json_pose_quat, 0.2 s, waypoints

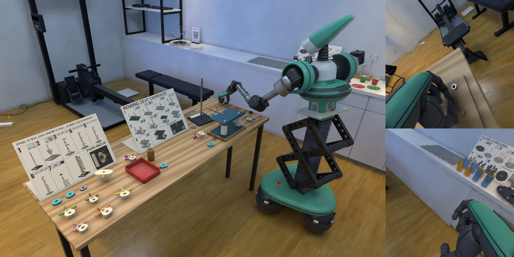R 547 -363 169, 27 22 -94, 64 -77 1, 34, tips 16 13 110, 15 80 110, 6 44 74, -10 40 66, -21 39 60. L 654 293 13, 0 0 -100, -89 -45 0, 3, tips 18 -33 107, 18 -58 107, 7 -44 66, -10 -41 59, -21 -41 53. Base. Camera -1009 1512 940, 76 -43 -49, -49 -87 1
{"right": {"position": [0.547, -0.363, 0.169], "rotation": [0.057, -0.926, -0.334, -0.166], "gripper": 0.034, "thumb": [0.016, 0.013, 0.110], "index": [0.015, 0.080, 0.110], "middle": [0.006, 0.044, 0.074], "ring": [-0.010, 0.040, 0.066], "little": [-0.021, 0.039, 0.060]}, "left": {"position": [0.654, 0.293, 0.013], "rotation": [0.001, -0.852, 0.523, 0.000], "gripper": 0.003, "thumb": [0.018, -0.033, 0.107], "index": [0.018, -0.058, 0.107], "middle": [0.007, -0.044, 0.066], "ring": [-0.010, -0.041, 0.059], "little": [-0.021, -0.041, 0.053]}, "base": [0.000, 0.000, 0.000]}

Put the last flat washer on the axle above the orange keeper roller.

{"right": {"position": [0.546, -0.363, 0.169], "middle": [0.006, 0.044, 0.075], "ring": [-0.010, 0.040, 0.065], "little": [-0.021, 0.039, 0.059]}, "left": {"position": [0.640, 0.304, 0.037], "rotation": [-0.003, -0.843, 0.538, 0.000], "gripper": 0.000, "thumb": [0.018, -0.036, 0.105], "index": [0.019, -0.055, 0.106], "middle": [0.007, -0.044, 0.064], "ring": [-0.010, -0.041, 0.057]}}
